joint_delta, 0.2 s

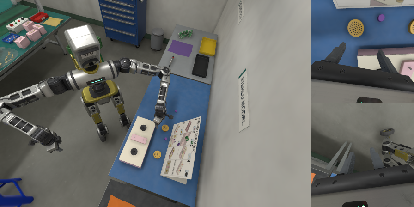R joints 107 86 -114 123 -93 84 -52, 329 -360 953, 0 0 -100, -100 1 0, 40. L joints 70 63 -82 102 71 -80 70, 452 328 891, 12 7 -99, 49 -87 0, 84. Torso joints 436. Base. Camera 814 -7 1932, -44 31 -84, 47 88 8

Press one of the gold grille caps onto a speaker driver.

L470479499373552530390502 B500500500
